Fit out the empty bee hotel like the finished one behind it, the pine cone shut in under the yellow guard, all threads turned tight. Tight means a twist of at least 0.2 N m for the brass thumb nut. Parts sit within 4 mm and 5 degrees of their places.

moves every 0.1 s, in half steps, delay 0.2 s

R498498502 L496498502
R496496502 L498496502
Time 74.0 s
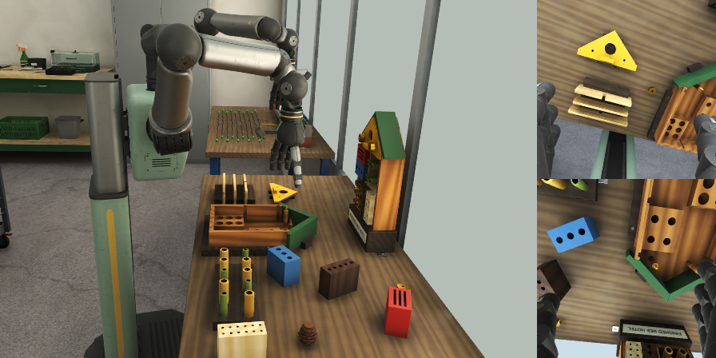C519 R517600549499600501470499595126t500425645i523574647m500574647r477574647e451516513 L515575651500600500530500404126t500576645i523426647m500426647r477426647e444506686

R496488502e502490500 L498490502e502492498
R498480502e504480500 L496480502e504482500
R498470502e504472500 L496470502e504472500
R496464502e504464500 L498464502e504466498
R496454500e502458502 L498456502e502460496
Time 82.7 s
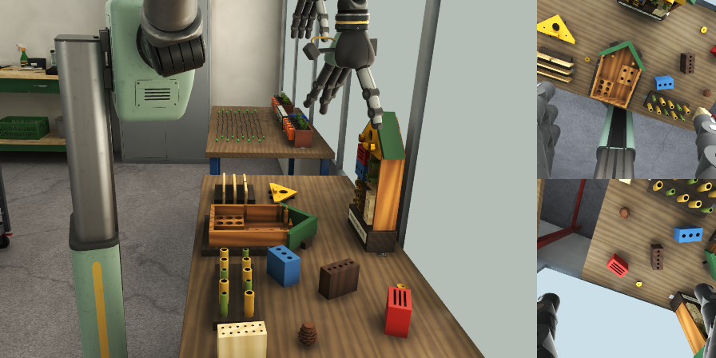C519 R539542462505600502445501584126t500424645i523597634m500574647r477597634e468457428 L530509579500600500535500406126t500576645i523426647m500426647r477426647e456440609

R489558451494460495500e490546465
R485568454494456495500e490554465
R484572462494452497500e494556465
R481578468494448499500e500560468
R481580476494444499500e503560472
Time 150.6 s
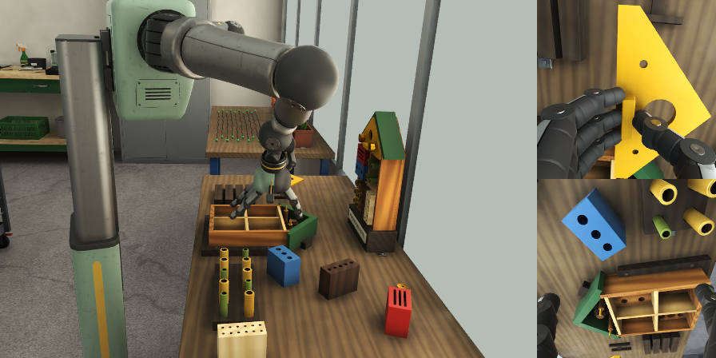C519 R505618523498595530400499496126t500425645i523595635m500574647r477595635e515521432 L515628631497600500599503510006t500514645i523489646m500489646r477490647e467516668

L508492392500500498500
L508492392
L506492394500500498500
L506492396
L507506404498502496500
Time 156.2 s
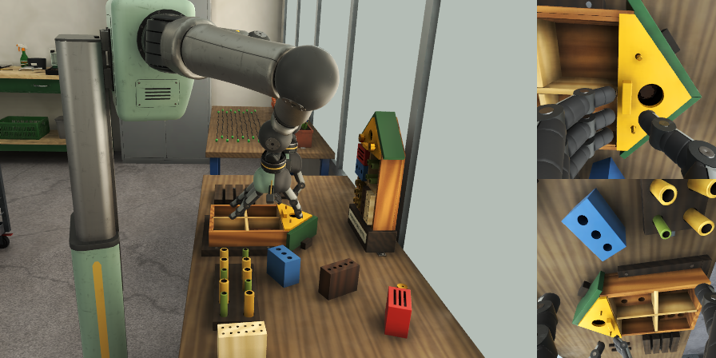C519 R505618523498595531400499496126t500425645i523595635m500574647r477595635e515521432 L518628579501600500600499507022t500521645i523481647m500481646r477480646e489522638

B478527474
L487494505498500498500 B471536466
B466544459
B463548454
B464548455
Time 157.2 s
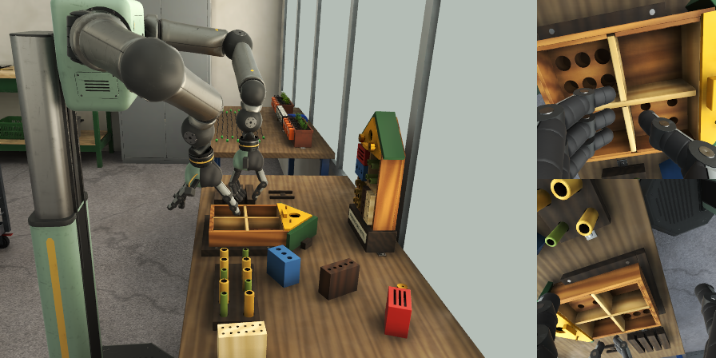C519 R462618529505595530402500519126t500425645i523595635m500574647r477595635e452521438 L487628580501600499599499484022t500521645i523481647m500481646r477480646e474523644

hold
hold
hold
hold
L491496505
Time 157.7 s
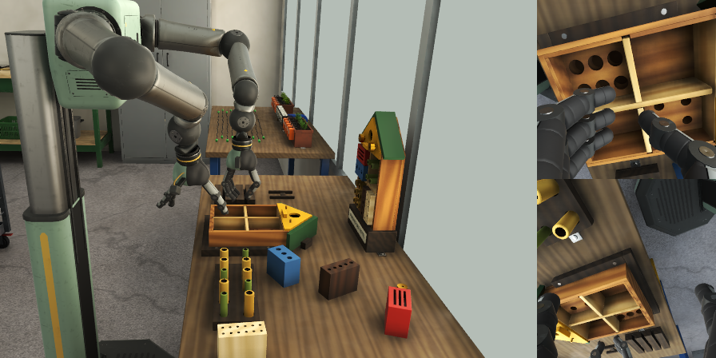C519 R457619530506595530403499523126t500425645i523595635m500574647r477595635e443521440 L484629580500600499598499480022t500521645i523481647m500481646r477480646e472523645

hold
hold
hold
hold
Rt500501500i500507494m500498500r500507494 Lt500502500i500498500m500498500r500499500
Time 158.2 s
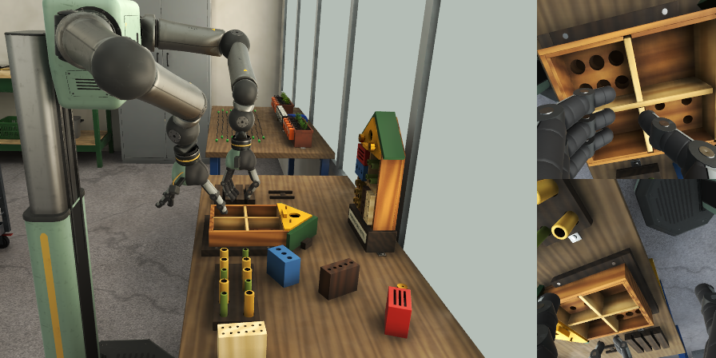C519 R456618530506595530403500522126t500425645i523595635m500574647r477595635e443521440 L483628581501600499598499480022t500521645i523481647m500481646r477480646e472522645

Rt500505500m500495500 Lt500505500i500495500m500494500r500495500
R496498504500498500500t500508500m500492500 Lt500509500i500492500m500491500r500492500
R498498500t500510500m500491500 L498494504500498500500t500511500i500490500m500489500r500489500
R509500489496500502500t500510500m500490500 L498476502496496500500t500512500i500489500m500488500r500489500
R521502472494500503500t500509500m500489500 L499458506494494501500t500512500i500488500m500488500r500488500
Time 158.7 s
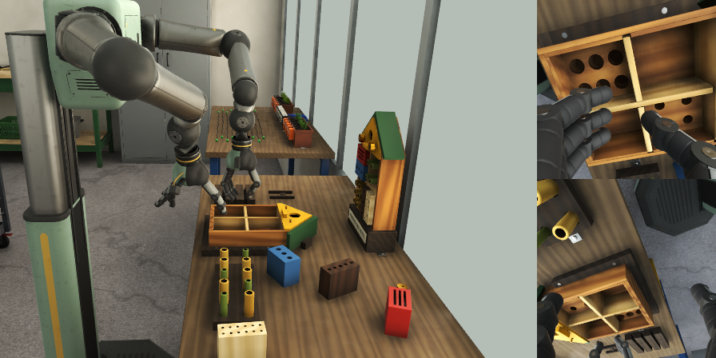C519 R457618530506595530402499522121t500429645i523600632m500569647r477600632e443521440 L483629580501600499598499480030t500525645i523477647m500477646r477477646e472522645

R538506450489498505500t500507500m500489500 L505448531490488501500t500512500i500488500m500488500r500488500
R552510431485496506500t500506500m500489500 L509450559486484502500t500513500i500488500m500488500r500488500
R559510422483494508500t500506499m500489500 L513468584484482502500t500513500i500488500m500488500r500488500
R561510420481494508500t500507499m500489500 L517490601484482502500t500513500i500488500m500488500r500488500
R562510416481496508500t500507499m500489500e517488510 L518498607484484500500t500513500i500488500m500488500r500488500
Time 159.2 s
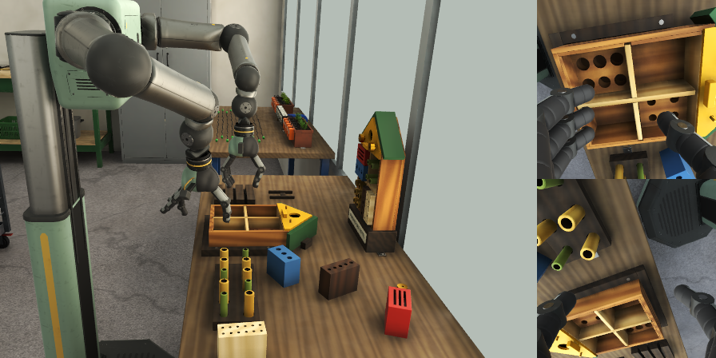C519 R465620519502597523402497520093t500441646i523600631m500552647r477600631e441519439 L485618586500600492599499489064t500541645i523460647m500459647r477459647e469518658

R562512416481496508500t500508500m500488500e524486515 L518500605484484500500t500513500i500488500m500489500r500488500
R557510422481496506500t500509500m500488500 L517500601486484500500t500513500i500488500m500489500r500489500
R552508429483496506500t500509500m500495500 L519500603486482498500t500512500i500488500m500489500r500489500
R534506451487496505500t500509500m500495500 L516500594486484498500t500512500i500489500m500490500r500490500
R519502472t500509500 L512500586488486499500t500512500i500489500m500493501r500488500
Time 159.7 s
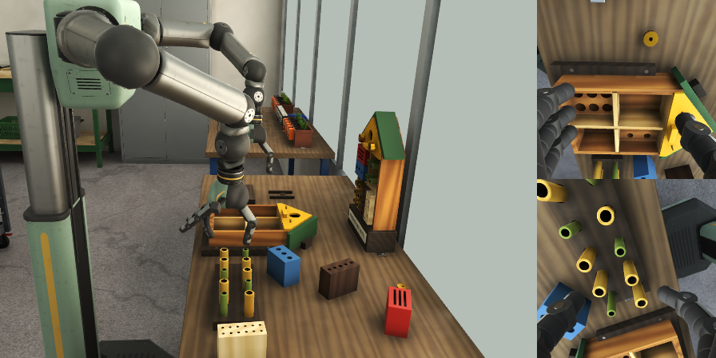C519 R481623496493600507402492517066t500451645i523600631m500535647r477600631e444516441 L491617613501597478600500505100t500559645i523442647m500442647r477441647e453518687

R505500489t500510500 L509500561492492499500t500507501m500491500e467494528
Rt500501500m500498500 L504500533496496500500i500496500e483494512
R498500500498500500500t500503499i500501499m500493498r500501499 L501498512t500503499r500499500
Rt500502500i500502498m500500499r500502498 L498500502500498500500
Rt500505500m500501500 L498500500
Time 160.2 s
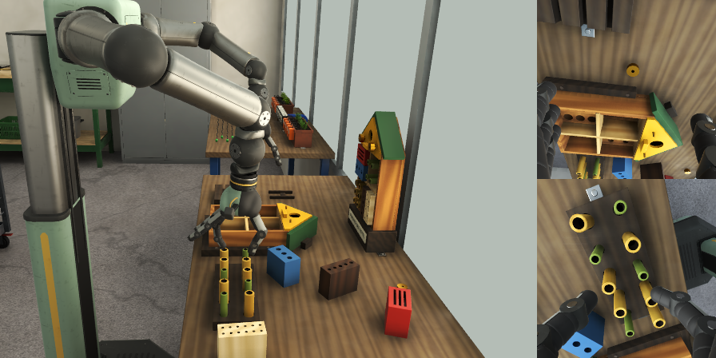C519 R486624489491600501402491515050t500463645i523601631m500531647r477600631e447516442 L495617632505595469599500515126t500573646i523426647m500427647r477426647e441518699

Rt500501500m500502501
R496496504500502498500t500503499i500502499m500493499r500502498
R490496517500510498500t500503500i500503497m500497500r500503497
R486498535500522500500t500506500m500495500 L498498500
R477498564500538500500t500509501i500502498m500497501r500503497
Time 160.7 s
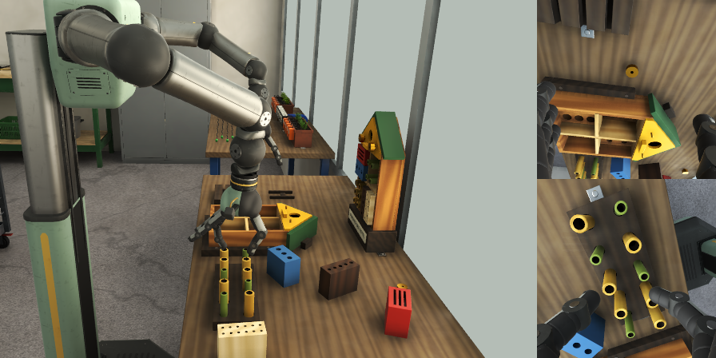C519 R486625489491600500402491516045t500465645i523600631m500528646r477600632e447516442 L496618632505595469599500516126t500575645i523426647m500426647r477426647e440518700

R468498587500552500500t500505500
R463498596500560500500t500505500
R463504596500564500500m500496499e542514537
R472532573500566500500t500506498i500496503m500490497r500502499e538522536
R481560546500566500500t500502500i500500501m500501500r500504497
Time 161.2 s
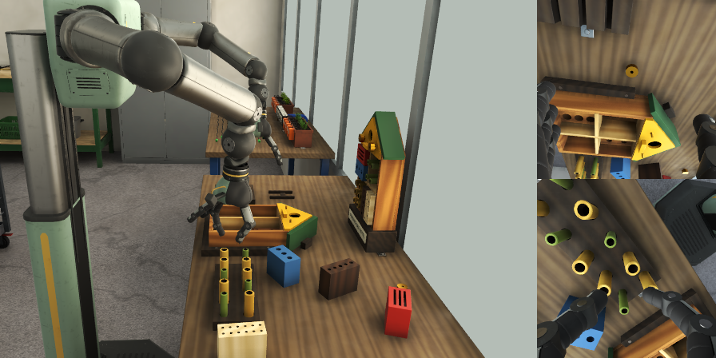C519 R480624507493600503415492552033t500473645i523603629m500523647r477599632e453518447 L496617632505595469599500516126t500575645i523426647m500426647r477426647e440518699

R490568519500552500500m500503501
R496562504502536498500
R498546498502520498500i500501499
R498532498r500502498
R498516500
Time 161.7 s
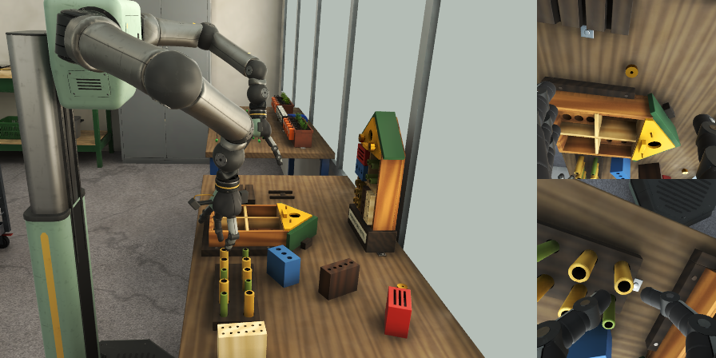C519 R476638519495600506451492587028t500476645i523602629m500522647r477601631e459527453 L496617632505595469599500516126t500575645i523426647m500426647r477426647e440518700

R498504502
hold
hold
hold
hold
